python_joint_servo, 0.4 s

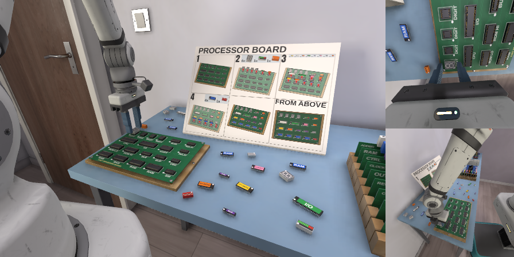R joints -12 38 111 0 31 116, 550 105 43, 0 0 -100, -97 25 0, 35. Torso joints 485. Base. Camera -12 -221 324, 88 20 -44, 19 -98 -6
arm.servo_j([-0.211, 0.671, 1.931, 0.005, 0.541, 2.025])
arm.gripper.move(0.035)
torso.move(0.485)
base.move(0.000, 0.000, 0.000)

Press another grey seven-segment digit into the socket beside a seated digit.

arm.servo_j([-0.175, 0.733, 1.753, 0.004, 0.656, 1.754])
arm.gripper.move(0.041)
